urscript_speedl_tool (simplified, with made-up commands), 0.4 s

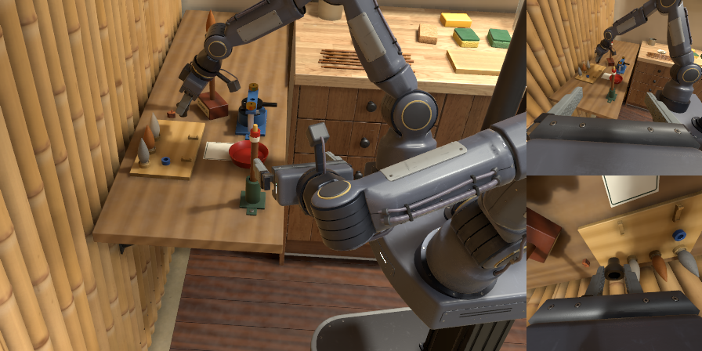R -181 762 1267, -44 89 12, -25 0 -97, 32. L 71 535 723, -21 33 92, 98 1 22, 110. Base. Camera 860, 2 61 79, 100 -4 0

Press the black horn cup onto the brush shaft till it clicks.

right: speedl(in_tool([0.073, 0.118, -0.175, -0.14, -0.02, -0.30]), a=5)
right: rq_move(255)
left: speedl(in_tool([0.000, 0.000, -0.001, 0.00, 0.00, 0.00]), a=5)
left: rq_move(0)
set_base([0.000, 0.000, 0.000])
